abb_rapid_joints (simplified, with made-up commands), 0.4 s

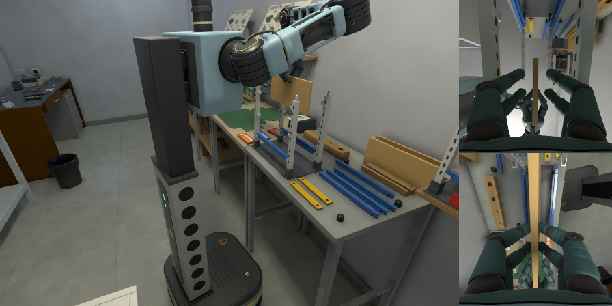R joints 115 23 -97 103 -71 88 89, 412 -23 1146, 6 -1 -100, -98 18 -6, 3, tips 19 -10 129, 19 9 130, -19 9 130, -19 -10 130. L joints 62 62 -73 96 -32 68 1, 440 127 1076, -18 -92 -34, 98 -19 -1, 32, tips 19 24 131, 19 -24 131, -19 -24 131, -19 23 131. Torso joints 772. Base. Camera -312 -763 1350, 44 76 -47, 86 -52 -3
T_ROB_R: MoveAbsJ [114.9,22.5,-96.9,103.3,-70.8,87.7,89.5], v10, fine, tool0;
T_ROB_R: g_MoveTo 2.7;
T_ROB_R: Set_thumb [18.9,-9.6,128.8];
T_ROB_R: Set_index [18.6,9.3,130.3];
T_ROB_R: Set_middle [-18.6,9.3,130.4];
T_ROB_R: Set_ring [-18.6,-9.5,129.9];
T_ROB_L: MoveAbsJ [62.0,62.4,-73.1,95.7,-32.5,67.8,1.1], v10, fine, tool0;
T_ROB_L: g_MoveTo 31.6;
T_ROB_L: Set_thumb [18.7,23.9,131.1];
T_ROB_L: Set_index [18.6,-23.9,130.9];
T_ROB_L: Set_middle [-18.6,-23.6,131.0];
T_ROB_L: Set_ring [-18.6,23.5,131.1];
Set_torso [771.8];
Set_base [0.0,0.0,0.0];

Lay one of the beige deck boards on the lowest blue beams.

T_ROB_R: MoveAbsJ [115.0,22.6,-96.9,103.4,-70.7,87.8,89.6], v10, fine, tool0;
T_ROB_R: g_MoveTo 0.0;
T_ROB_R: Set_thumb [19.0,18.4,110.3];
T_ROB_R: Set_index [18.6,-34.9,88.6];
T_ROB_R: Set_middle [-18.6,-35.7,86.4];
T_ROB_R: Set_ring [-18.6,33.5,89.9];
T_ROB_L: MoveAbsJ [63.9,58.4,-76.3,101.2,-34.7,58.9,5.6], v150, fine, tool0;
T_ROB_L: g_MoveTo 31.8;
T_ROB_L: Set_index [18.6,-24.2,130.9];
T_ROB_L: Set_middle [-18.6,-23.6,130.5];
T_ROB_L: Set_ring [-18.6,23.7,131.1];
Set_base [0.0,0.1,0.0];
